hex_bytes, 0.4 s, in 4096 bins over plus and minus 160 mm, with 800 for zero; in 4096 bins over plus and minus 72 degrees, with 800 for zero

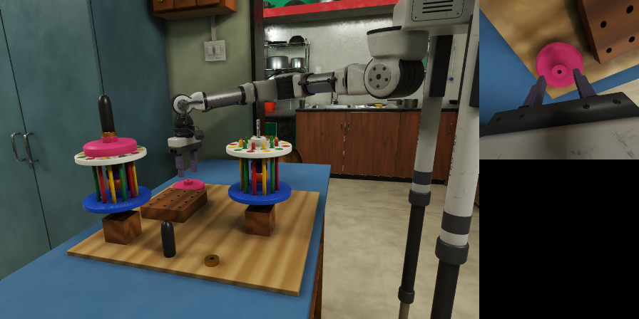R -187 293 999, 0 100 0, -55 0 -83, 54. Base. Camera 1172, -1 25 97, 100 4 0

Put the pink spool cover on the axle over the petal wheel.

7FE801878800800800837800800800
